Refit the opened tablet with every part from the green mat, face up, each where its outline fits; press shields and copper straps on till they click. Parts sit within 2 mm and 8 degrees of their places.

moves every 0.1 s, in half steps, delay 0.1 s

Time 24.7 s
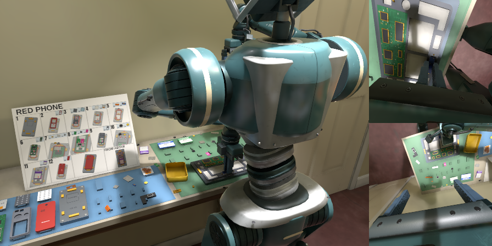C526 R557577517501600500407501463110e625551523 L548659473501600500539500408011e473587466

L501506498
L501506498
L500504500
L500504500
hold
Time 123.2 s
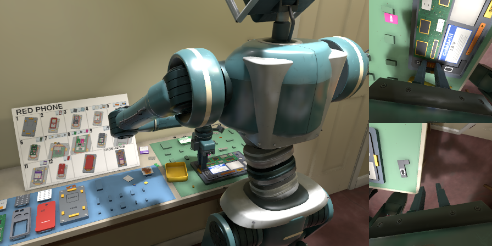C526 R609648504500600499570501571027e675558492 L523661483499600500538501408021e457596447

L500492500e496490505
L496480499
L478472496500494500500
L449476489500482500500
L426484482500470500517
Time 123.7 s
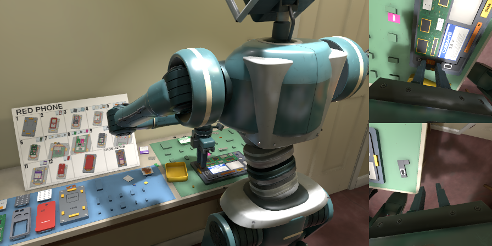C526 R609648504500600499570501571027e675558492 L520657482499600500541501409024e452593445

L411490477500464500500
L406494478500460500500
L404494477500460500500
L404496477500460500500
L404496477500460500500
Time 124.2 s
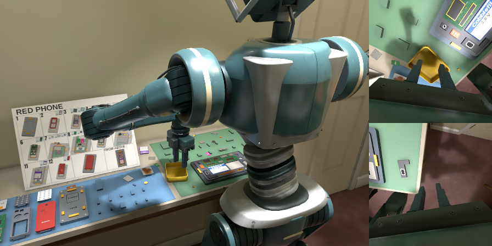C526 R609648504500600499570501571027e675558492 L496654477499600500569501427041e438587426

L404498477500460500500
L404498477500460500500
L404498477500460500500
L404498477500460500500
L404500479500460500500
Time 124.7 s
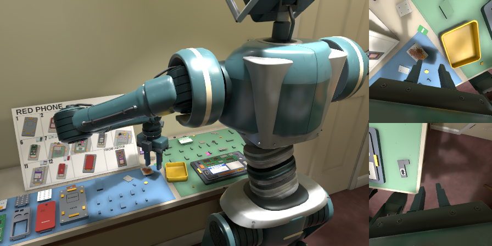C526 R609648504500600499570501571027e675558492 L471654471499600499590500457041e432578408

L402500479500460500500
L403502477500460500500
L402500479500460500500
L404502477500462500500
L404502479502462501500
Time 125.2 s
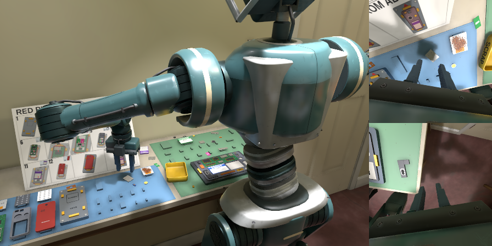C526 R609648504500600499570501571027e675558492 L445654466500600498600500492041e430571396

L404504477502460501500
L402504479500460500500
L402506479500460500500
L402508479500460500500e498490499
L406508478499460502500
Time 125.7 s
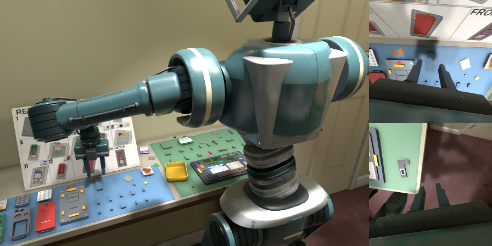C526 R609648504500600499570501571027e675558492 L420656460501600499596499527041e430568393

L416510481501460502500
L434514484502466501500
L455516490500476500500
L476512497500488500500
L490506499
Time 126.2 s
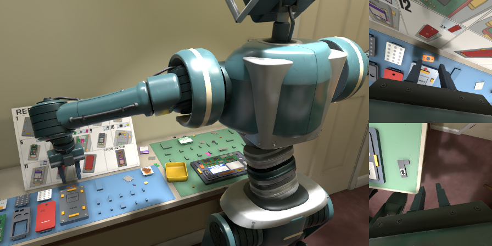C526 R609648504500600499570501571027e675558492 L403660456501600499584499554041e430569395

hold
L500500500
hold
L500508500
L500524500
L502532501
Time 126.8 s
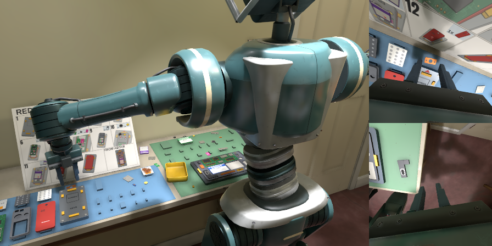C526 R609648504500600499570501571027e675558492 L402661456501600499584500554041e430571396

L502528499
L500516500
L500508500
hold
hold
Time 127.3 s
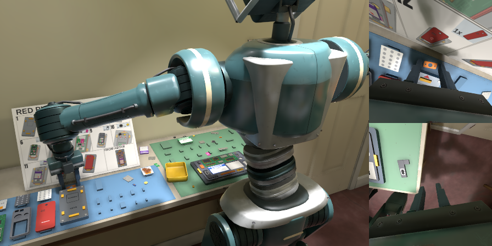C526 R609648504500600499570501571027e675558492 L402666456501600499584499554041e430573397

L500500500500500500460
hold
hold
hold
hold
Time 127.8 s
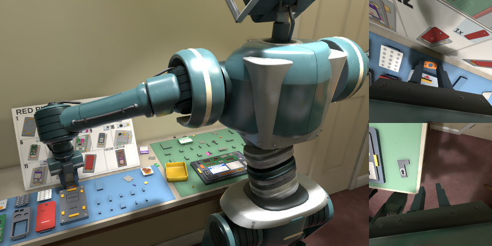C526 R609648504500600499570501571027e675558492 L402666456501600499584499554031e430573397

hold
L502488501
L510478503
L536476511500506500500
L563484519500514500500
L586488526500524500500
L600490530500532500500
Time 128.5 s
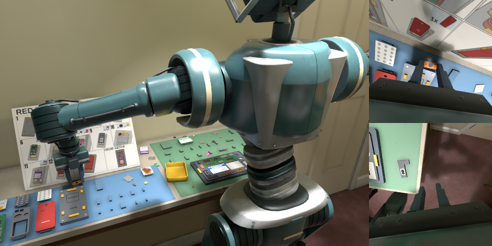C526 R609648504500600499570501571027e675558492 L411662459500600499588500548031e430570395

L605492532498534499500
L605494534499534498500
L605494534501534498500
L603494533501534498500e501512532
L603494531500536500500
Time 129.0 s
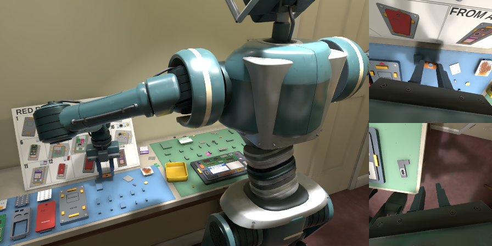C526 R609648504500600499570501571027e675558492 L438660467500600499598500520031e430573399

L603496533500536500500
L603498531500534500500
L603496531501534498500
L603496531499534498500
L603498533498534499500
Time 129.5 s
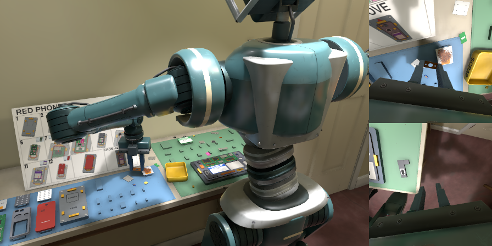C526 R609648504500600499570501571027e675558492 L465658475501600500599499488031e433580412

L603498533500534500500
L603498533500536500500e529526576
L603498533500536500500
L601498533500534500500
L601498533501534498500
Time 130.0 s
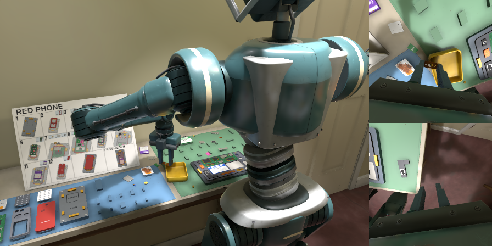C526 R609648504500600499570501571027e674558492 L493657484500600499591499458031e442588432

L601498533501534498500
L603500533500534500500
L602500535502534501500e566514579
L602500535502536501500e571508576
L603500533500536500500e577506569
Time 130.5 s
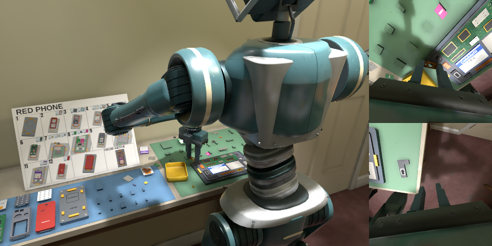C526 R609648504500600499570501571027e675558492 L520657492501600500573499432031e458593452

L603500533501534498500e583506563
L602502535501534498500e585504557
L600504535501534498500e591500553
L598506534500532500500
L589506529502524501500
